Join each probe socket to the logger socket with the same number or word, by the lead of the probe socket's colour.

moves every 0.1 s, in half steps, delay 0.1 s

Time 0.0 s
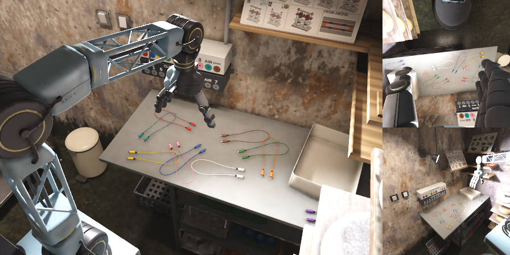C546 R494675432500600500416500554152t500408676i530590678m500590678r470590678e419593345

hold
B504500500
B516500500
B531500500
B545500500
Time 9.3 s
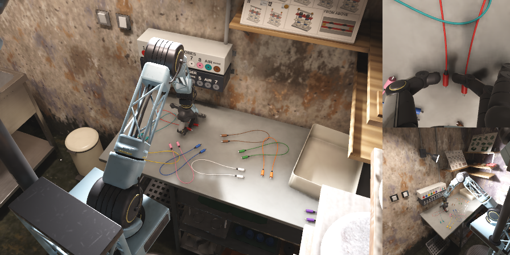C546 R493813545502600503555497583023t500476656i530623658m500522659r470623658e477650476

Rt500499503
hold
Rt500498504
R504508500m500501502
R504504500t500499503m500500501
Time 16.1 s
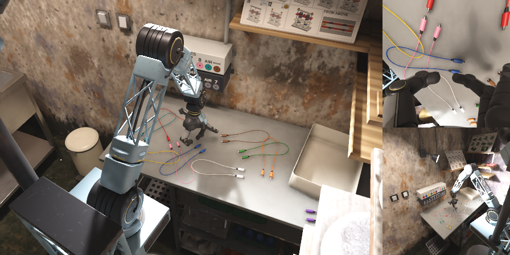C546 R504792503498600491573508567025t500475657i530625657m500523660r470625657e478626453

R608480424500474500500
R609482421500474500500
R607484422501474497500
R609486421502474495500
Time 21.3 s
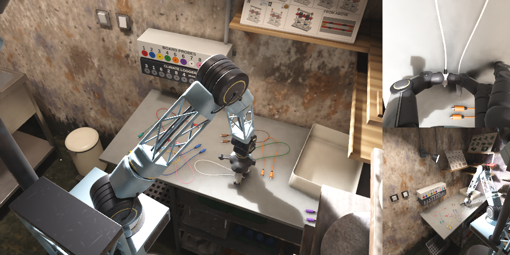C546 R553812464501600505525495597004t500483657i530611667m500511659r470612668e521637425

R499494498i500492505r500497502
R499482496
R497468497i500492505
R495454504496496500500i500493504e479472485
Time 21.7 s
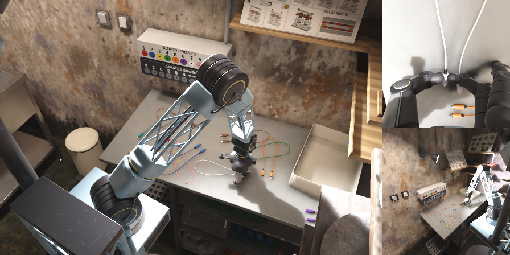C546 R553810464501600504525495597004t500483657i530605671m500511659r470607671e520636424

R485444527485480499500e463472510
R469438553474464499500e447478546
R455436578464452495500e441484564
R451432584460448492500e440492571
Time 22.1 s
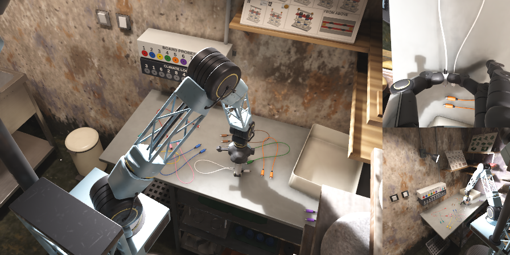C546 R549800469501600495512504599004t500483657i530599675m500511659r470606672e513630426

R454434580461448487500e433496576
R454436580463448487500e427500578
R452438581462448485500e425504577
R450436582462448480500e424506575
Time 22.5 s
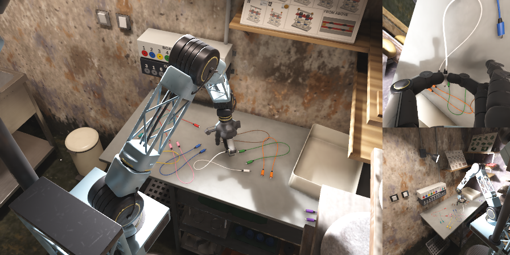C546 R540786485515595472477531592004t500483657i530598675m500511659r470606672e499629440

R449436584463448476500
R448436587466448473500
R447434589467446470500
R448432591467444466500
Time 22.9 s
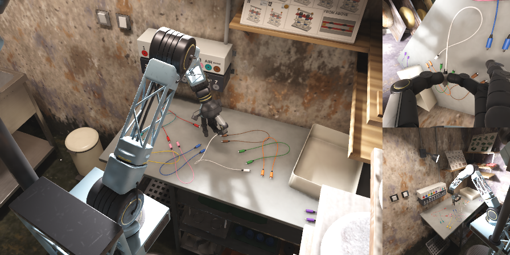C546 R531772502542581459454557568004t500483657i530598675m500511659r470606672e483630454

R446432594468444461500
R447434596473446459500
R451438594478450459500
R464448585484458463500
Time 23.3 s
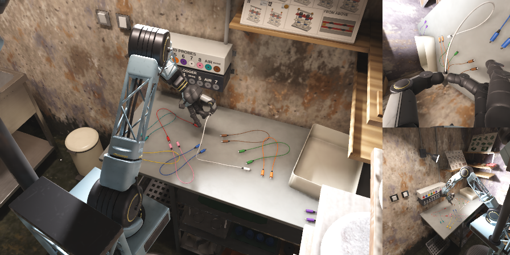C546 R521758521574558467451581533004t500483657i530598675m500511659r470606672e465632465

R481468578487470473500e462526534
R505492573494484485500e492536533
R521508565
R523510549
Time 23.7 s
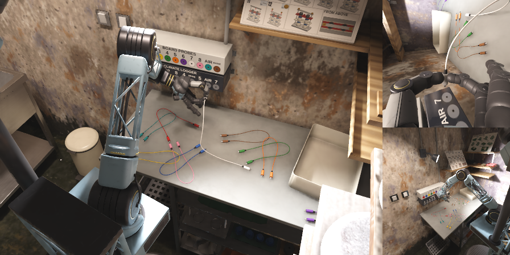C546 R518750538589540481462591516004t500483657i530598675m500511659r470606672e456637472

R515504533
R506502515
R501502504
R500502500500498500500
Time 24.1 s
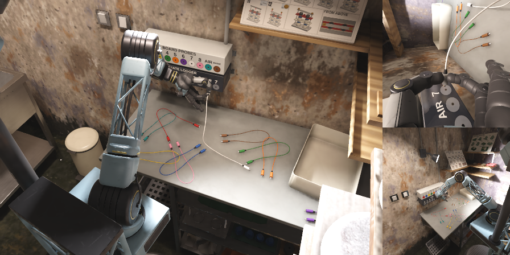C546 R521751546590540481463591516004t500483657i530598675m500511659r470606672e457643476

hold
R502500499
R510504505
R519508510498498501500
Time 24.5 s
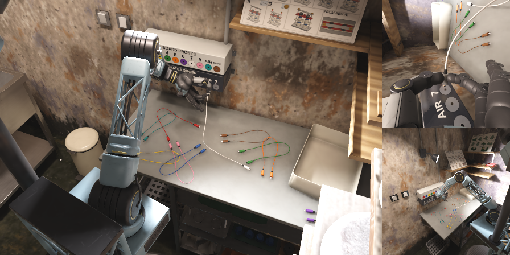C546 R521751546590540482463591516004t500483657i530598675m500511659r470606672e457642476

R524512518
R526510522
R521506520
R515504516500498500500
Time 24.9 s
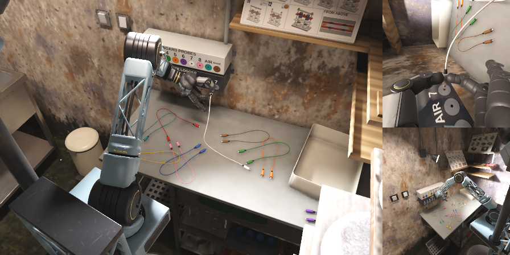C546 R525753549590540482462591515004t500483657i530598675m500511659r470606672e459646478

R511502513
R508500510
R509500507
R508500505
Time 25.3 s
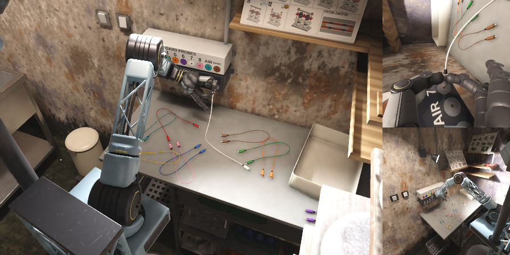C546 R528754552590540482462591514004t500483657i530598675m500511659r470606672e460648479

R508502505
R508504505
R507502506
R505500507
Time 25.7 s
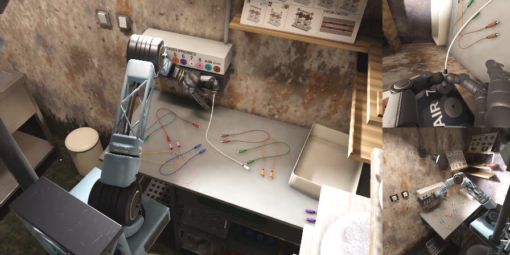C546 R530755554590540483462591514004t500483657i530598675m500511659r470606672e461649480

R502498510502498499500
R500498511502496499500
R498496511502496499500
R497496514503496501500
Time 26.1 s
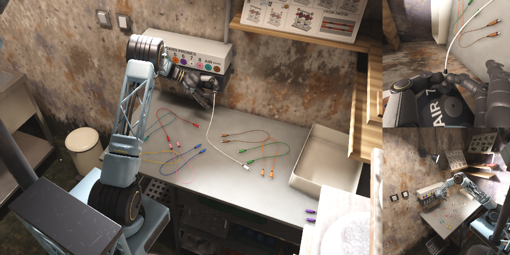C546 R530754554591540485462592514004t500484657i530598675m500511659r470606672e460648480

R497496514503498501500
hold
R499498513
hold
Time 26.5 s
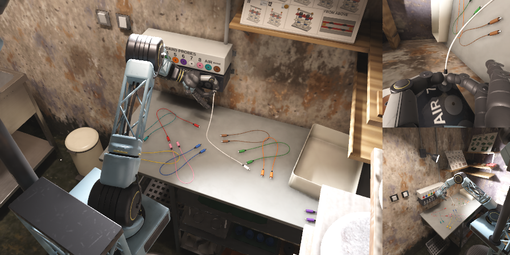C546 R530754555591540487462592513004t500483657i530598675m500511659r470606672e460648479

hold
R500500506
R500500500500500500500t500514492i500499500m500477486
R500500500t500505498m500491496r500501500
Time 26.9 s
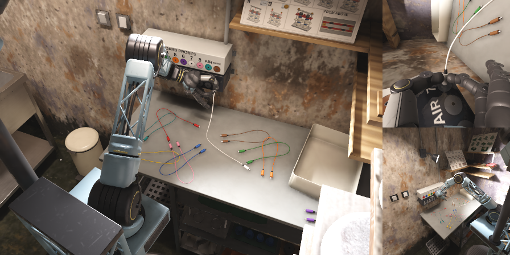C546 R530754555591540488462592513004t500483657i530598675m500511659r470606672e460648479

Rt500499500i500501500m500499500
Ri500501500m500500499
Rt500499499m500500499
Rm500500499
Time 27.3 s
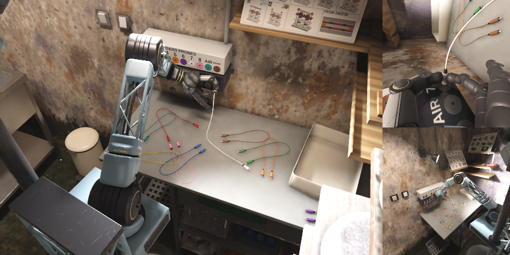C546 R529754555591540488462592513008t500481658i530599675m500513660r470606671e460647479

Rt500498499m500502499r500504497
Rt500494500i500508495m500508499r500506496
Rt500493501i500514491m500509500r500510493
Rt500495501i500519487r500511492
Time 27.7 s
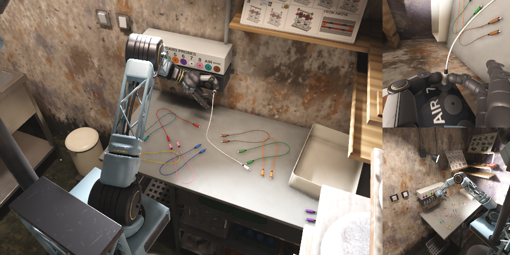C546 R529754555591540488462592513015t500478657i530602673m500517659r470610669e460647479

Rt500499501i500516489m500502501r500510492
Rt500502500i500513490r500512490
Ri500508494r500507494
Ri500505496
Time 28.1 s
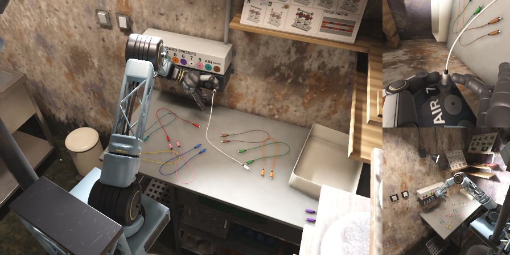C546 R530754555591540487462592513022t500476658i530621660m500521660r470623659e460647479

hold
hold
R500500494502496499500
R498500490504492499500
R496500484506488498500
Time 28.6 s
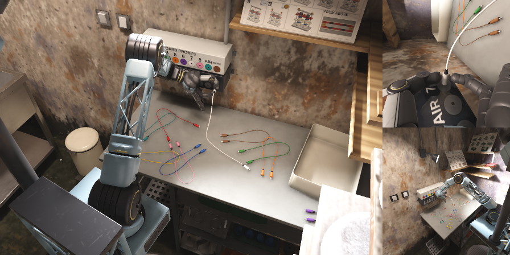C546 R530754555591539489462592513020t500477657i530625657m500521660r470625657e460647479

R496502484507488497500
R496502484506490498500
R496500489504492500500
R498500494
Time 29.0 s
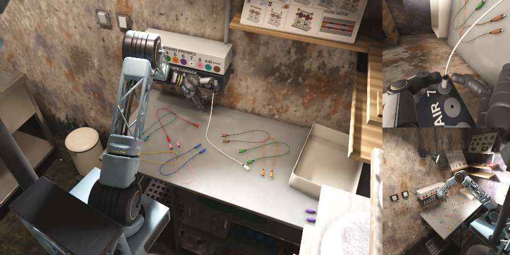C546 R529754552592538497463592514020t500477657i530625657m500521660r470625657e458642475

hold
hold
Rt500503501m500496500
Rt500504501m500495500
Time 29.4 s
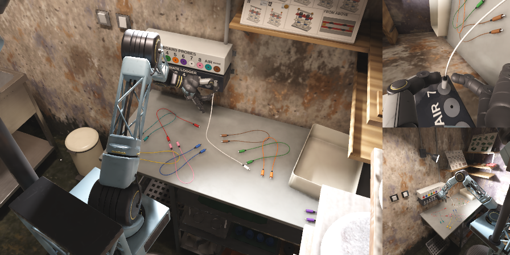C546 R529755551592539500462591515020t500477657i530625657m500521660r470625657e458641474

Rt500504500m500495500
Rt500504500m500495500
Rt500504500m500495500
Rm500495500
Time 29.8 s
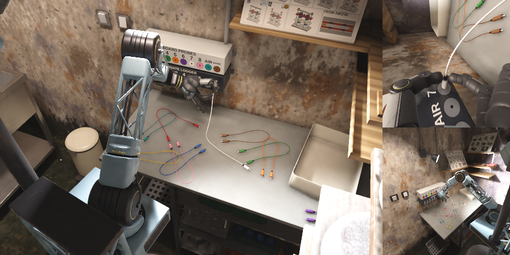C546 R529755551592539499462591515011t500481658i530625657m500515660r470625657e458641474

Rt500504500m500495500
Rt500504500m500499500
Rt500504497i500498501m500492495r500498502
Rt500508494i500494505m500486491r500494505
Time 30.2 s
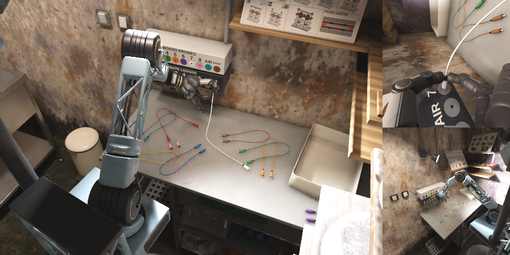C546 R528754551592539499462591515005t500484659i530625657m500512661r470625657e458641474

Rt500509493i500492507m500482489r500492507
Rt500511493i500492506m500482489r500492507
Ri500492506r500492506
Rt500509495i500492506m500485491r500492506
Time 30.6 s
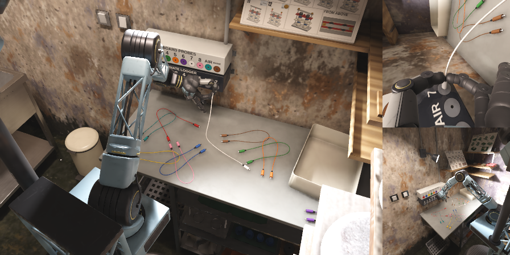C546 R529754551592539499462591515001t500485657i530617663m500509659r470618663e458641474

Rt500508496i500492505m500487493r500492506
Ri500492505r500492505
Ri500493504r500495504
R498498501i500492504r500498501
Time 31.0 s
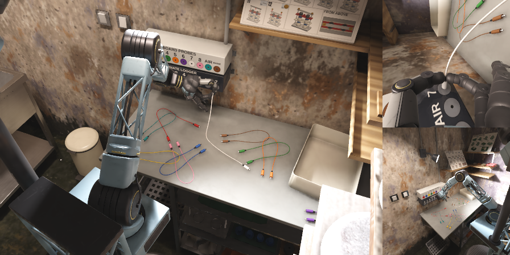C546 R529754551592539500462591515001t500485657i530607670m500510659r470609669e458641474

R495494504i500493504r500497502e504500500
R494494507
R499496509t500509495i500495502m500485491
R504498509t500511494i500497501m500482489r500499500
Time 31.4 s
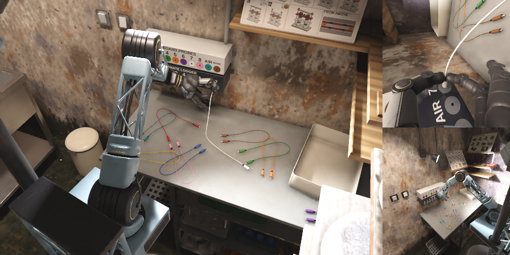C546 R528754551592539499462591515001t500485657i530600674m500510659r470605672e459641474

R505498513t500513493m500479487r500501499
R506500515t500515491i500498501m500477484r500500499
R506500515t500516490m500474482r500497501
R507500517t500517489m500472480r500496502
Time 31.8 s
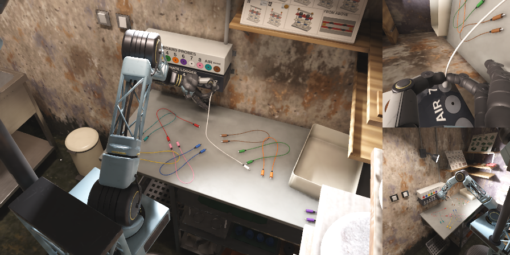C546 R528754552592539499462591515001t500486657i530596676m500510659r470604672e459641475

R507500519r500494503
R506500515r500494503
Rt500517489r500496502
hold
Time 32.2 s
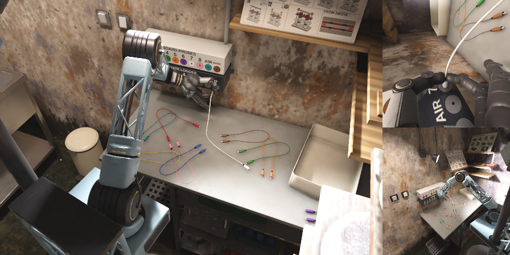C546 R528754553592539499462591515000t500486657i530595676m500510659r470598675e459642475

Rr500498501
hold
R505500517
R504500520
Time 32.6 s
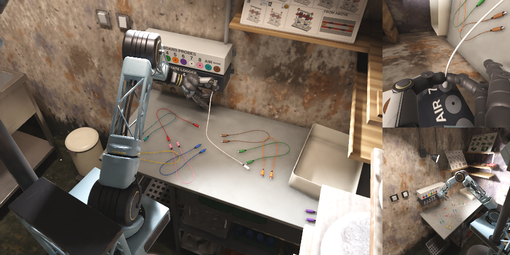C546 R528754553592538499462591515000t500486657i530595676m500510659r470595676e459642475

R504498522
hold
hold
R502498510
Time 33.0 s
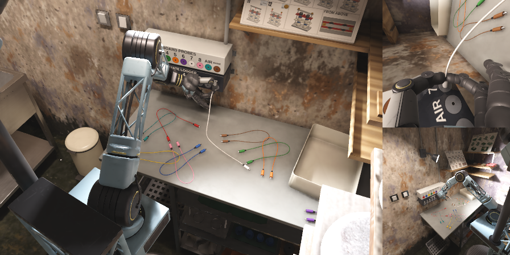C546 R529754553592538499462591515000t500486657i530595676m500510659r470595677e459642475

R501500502
R502500499t500511493i500508496m500481487r500507496
R500498500t500499498i500519490m500498496r500520488
Rt500490501i500522487m500511500r500520488
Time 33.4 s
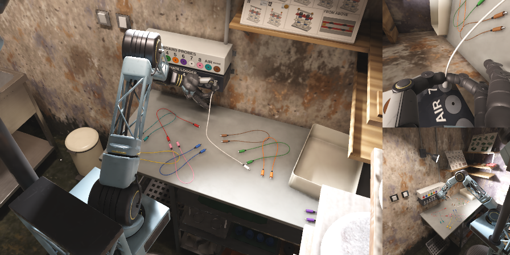C546 R529754553592538500462591515000t500486657i530596676m500510659r470596676e459641475

Rt500489501i500518488m500513501r500516490
R500500500t500488502m500514502r500514489
Rt500494501m500507501r500510492
Rt500498500i500505496m500502500
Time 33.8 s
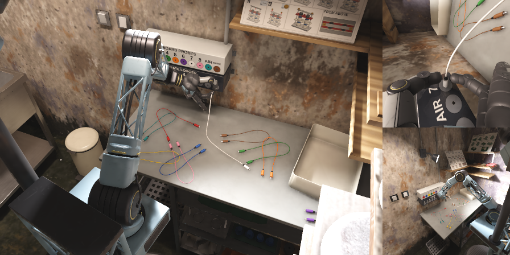C546 R528753553592539500462591515021t500477658i530616664m500521660r470617663e459641475

Ri500505496m500499500
Rt500501500i500505496
Ri500505495r500501499
Ri500504496
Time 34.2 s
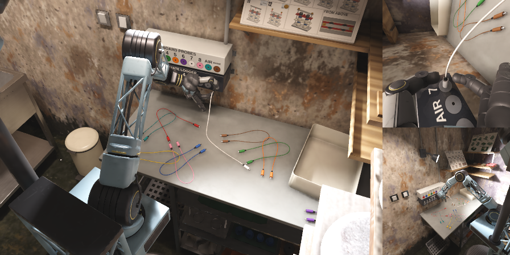C546 R529754553592539500462591515025t500475657i530621661m500523660r470624657e459641475

Ri500504496
R497498499
R484494491
R467490481
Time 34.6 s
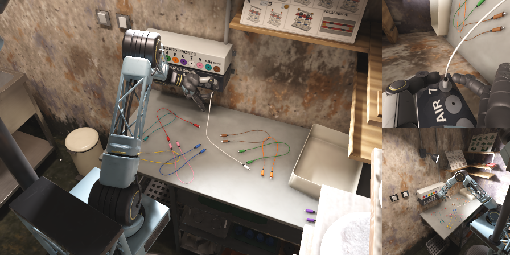C546 R528753553592539499462591515024t500475658i530621660m500523660r470625657e459641475

R450484455
R446482429501502502500e481454462
R466490408501512508500i500505496e499454458
R495502399504526516500
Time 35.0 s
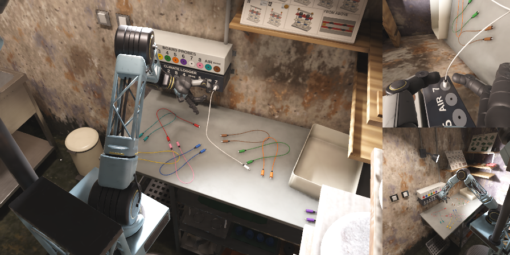C546 R518750542592539499461591515024t500475658i530621660m500523660r470625657e455635470

R525518411508544525500
R546528424511560534500i500501499
R558534434516566537500
R561536437522566534500
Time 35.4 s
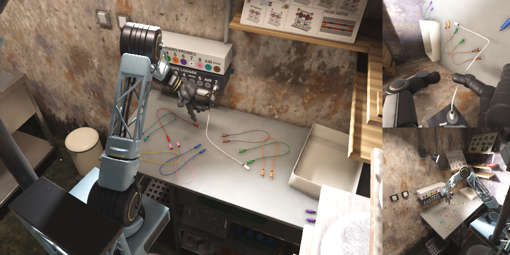C546 R523755523579556475453581535024t500475658i530625656m500523660r470625657e461630463

R559536436525566531500
R560536438526566528500
R562536439529566525500e585504460
R562536439532564522500e584500450
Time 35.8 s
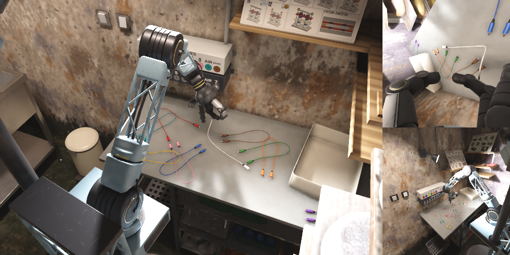C546 R534763510548576457463563569024t500475658i530625657m500523660r470625657e477631459

R561534437534564517500e575496445
R560534438536564514500
R558536441536566510500
R558536441536566505500
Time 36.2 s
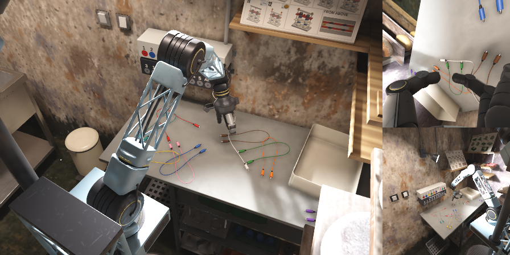C546 R546770498520590462495540592024t500475658i530625657m500523660r470625657e492630448

R558536441537564501500
R558536439538564498500
R558536439536564494500
R555536442535562491500
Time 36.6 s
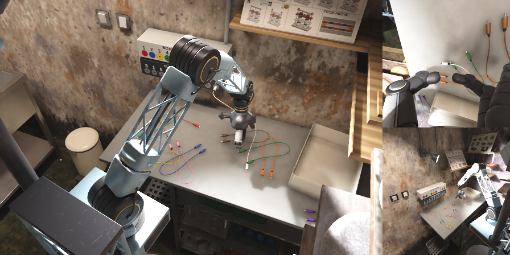C546 R557778486506598481540515590024t500475658i530625657m500523660r470625657e502628437

R544534453529552491500
R531532464519538493500
R517534483509520495500
R505536496
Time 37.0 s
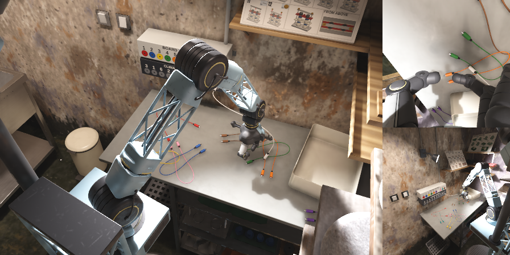C546 R566786477508600496569498573024t500475658i530625657m500523660r470625657e506627429

R498524501
hold
R500498500
hold
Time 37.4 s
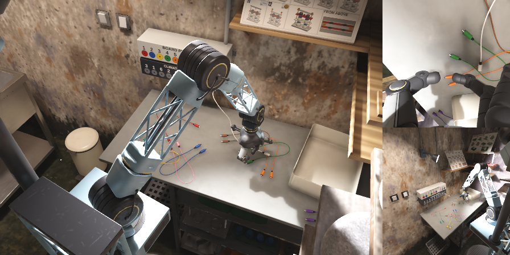C546 R566790477509600496569497572024t500475658i530625657m500523660r470625657e508629431

hold
hold
hold
hold
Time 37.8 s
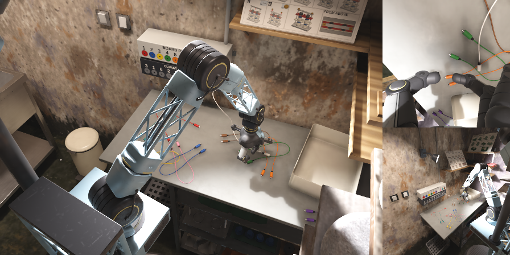C546 R566790477509600496569497572024t500475658i530625657m500523660r470625657e508629431

hold
R514496508500494500500
R531494518500488500500
R555492532500480500500
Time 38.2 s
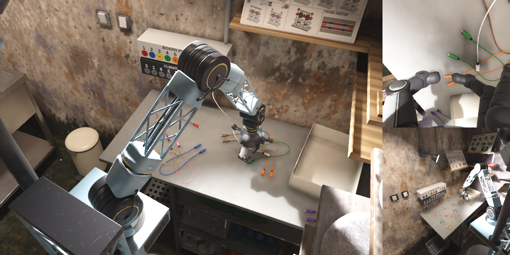C546 R568789478509600496567497574024t500475658i530625657m500523660r470625657e508630431

R574490542501474502500
R591488552503466501500
R601488555502462499500
R591490551502466499500e555554493
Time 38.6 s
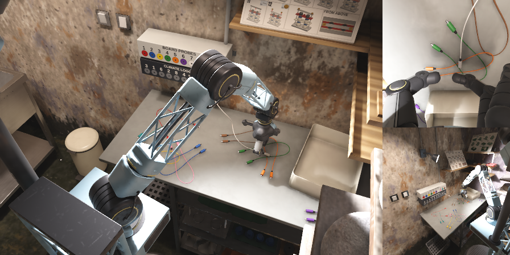C546 R584787488508600499550497587024t500475658i530625657m500523660r470625657e517636430

R569498540502474499500e545548495
R538512522501486497500e529534502
R514524509e514522508
R501520502
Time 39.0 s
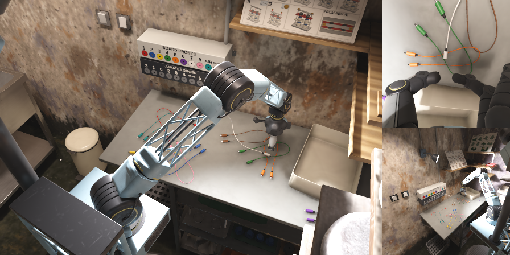C546 R596788495509600500536497593024t500475658i530625657m500523660r470625657e526647429

hold
R497500499
hold
hold
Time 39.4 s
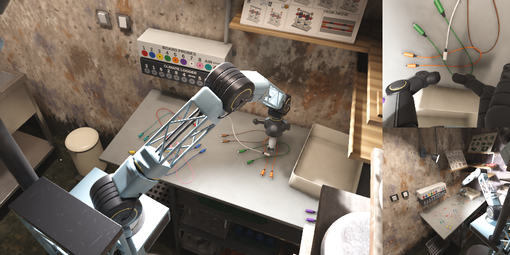C546 R596790495509600500536496593024t500475658i530625657m500523660r470625657e527648430

hold
R473510513501504504500
R446526526504510509500
R431544533504512511500
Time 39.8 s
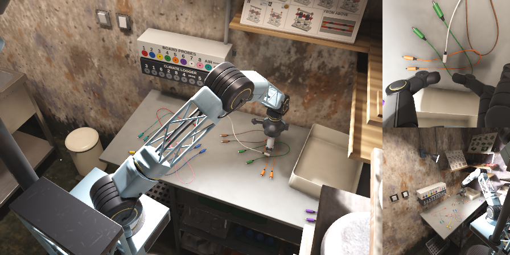C546 R593791497507600501538496593024t500475658i530625657m500523660r470625657e527648430

R438558528504512509500
R458576519503508507500
R483584507501504504500
R523566487501502502500
